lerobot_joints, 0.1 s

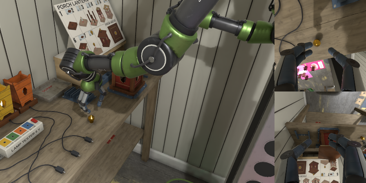R joints -2 -30 127 -39 -76 -87, 357 -272 216, 34 5 -94, -15 99 0, 46, tips 0 -32 146, 12 31 146, -12 31 147. L joints -5 20 55 38 -89 68, 540 117 78, 0 0 -100, -36 -93 0, 41, tips 0 30 145, 12 -28 146, -12 -28 146. Torso joints 843. Base. Camera 71 751 668, 33 -77 -55, -90 -43 6
{"right_j1.pos": -2.0, "right_j2.pos": -30.0, "right_j3.pos": 127.2, "right_j4.pos": -38.7, "right_j5.pos": -76.1, "right_j6.pos": -86.6, "right_grip.pos": 36, "right_thumb_x.pos": 0.0, "right_thumb_y.pos": -31.9, "right_thumb_z.pos": 145.7, "right_index_x.pos": 11.5, "right_index_y.pos": 30.8, "right_index_z.pos": 146.5, "right_middle_x.pos": -11.5, "right_middle_y.pos": 30.8, "right_middle_z.pos": 146.6, "left_j1.pos": -4.5, "left_j2.pos": 20.0, "left_j3.pos": 55.3, "left_j4.pos": 37.9, "left_j5.pos": -88.9, "left_j6.pos": 68.1, "left_grip.pos": 33, "left_thumb_x.pos": 0.0, "left_thumb_y.pos": 30.2, "left_thumb_z.pos": 145.5, "left_index_x.pos": 11.5, "left_index_y.pos": -28.4, "left_index_z.pos": 146.2, "left_middle_x.pos": -11.5, "left_middle_y.pos": -28.3, "left_middle_z.pos": 146.1, "t1.pos": 843.1, "forward.pos": 0.0, "left.pos": 0.0, "turn_left.pos": 0.0}

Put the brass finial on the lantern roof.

{"right_j1.pos": -2.0, "right_j2.pos": -29.9, "right_j3.pos": 127.1, "right_j4.pos": -38.7, "right_j5.pos": -76.1, "right_j6.pos": -86.6, "right_grip.pos": 36, "right_thumb_x.pos": 0.0, "right_thumb_y.pos": -31.8, "right_thumb_z.pos": 145.7, "right_index_x.pos": 11.5, "right_index_y.pos": 30.3, "right_index_z.pos": 146.4, "right_middle_x.pos": -11.5, "right_middle_y.pos": 30.4, "right_middle_z.pos": 146.5, "left_j1.pos": -3.1, "left_j2.pos": 18.6, "left_j3.pos": 56.2, "left_j4.pos": 39.7, "left_j5.pos": -84.4, "left_j6.pos": 73.0, "left_grip.pos": 33, "left_thumb_x.pos": 0.0, "left_thumb_y.pos": 30.4, "left_thumb_z.pos": 145.6, "left_index_x.pos": 11.5, "left_index_y.pos": -28.7, "left_index_z.pos": 146.2, "left_middle_x.pos": -11.5, "left_middle_y.pos": -28.7, "left_middle_z.pos": 146.2, "t1.pos": 843.1, "forward.pos": 0.0, "left.pos": 0.0, "turn_left.pos": 0.0}
